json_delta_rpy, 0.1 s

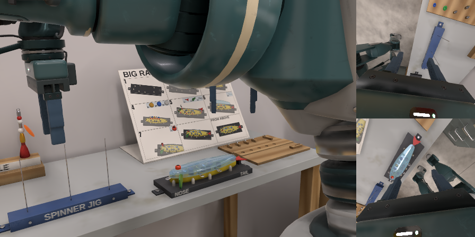R 334 -94 187, 0 0 -100, -64 -77 1, 80. L 322 316 202, 0 0 -100, 100 0 0, 63. Base. Camera -233 405 341, 83 -50 -23, -52 -85 -3

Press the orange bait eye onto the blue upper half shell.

{"done": true}
